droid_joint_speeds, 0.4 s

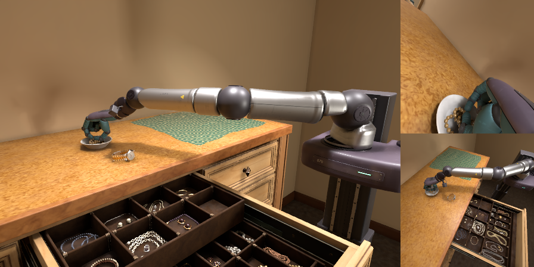R joints 40 86 -79 31 -76 -35 149, 566 -688 1252, 21 -27 -94, 56 -76 34, 0, tips 17 35 106, 19 51 108, 6 45 62, -10 43 56, -22 42 51. Torso joints 981. Camera 926 259 1551, -66 -69 -28, -72 69 0

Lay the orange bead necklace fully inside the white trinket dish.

[0.00, 0.00, 0.00, 0.00, 0.00, 0.00, 0.00, 0.90, -0.002, -0.041, 0.015, -0.011, 0.057, 0.016, 0.000, -0.002, 0.024, 0.001, -0.005, 0.017, 0.001, -0.004, 0.016, 0.000]
